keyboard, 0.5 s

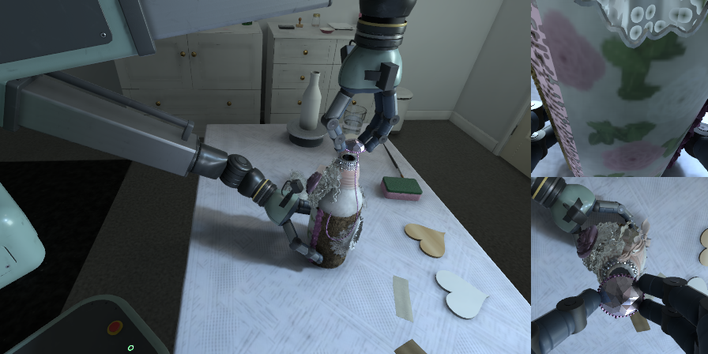R 154 234 412, 2 100 1, 96 -2 29, 30, tips 0 -24 145, 12 23 146, -12 23 146. L 147 482 423, 81 40 -43, -46 0 -89, 88, tips 0 54 146, 12 -50 146, -12 -51 147. Camera 1274, 2 60 80, 100 -4 0

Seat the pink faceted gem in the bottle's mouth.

R> a1 f13 w2 x15 L> x15
